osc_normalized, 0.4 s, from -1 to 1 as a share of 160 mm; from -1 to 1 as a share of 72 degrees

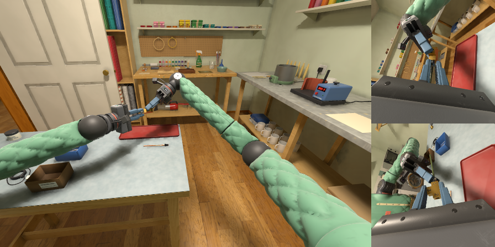R 815 93 169, -55 71 -44, 75 19 -63, 30. L 798 127 159, 75 -66 -11, -18 -4 -98, 13. Camera 154 -7 463, 86 -10 -50, -11 -99 0

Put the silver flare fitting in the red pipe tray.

[-0.005, 0.002, -0.001, 0.011, -0.036, 0.001, 0.98, -0.001, 0.000, 0.007, -0.008, 0.047, -0.002, 1.00]
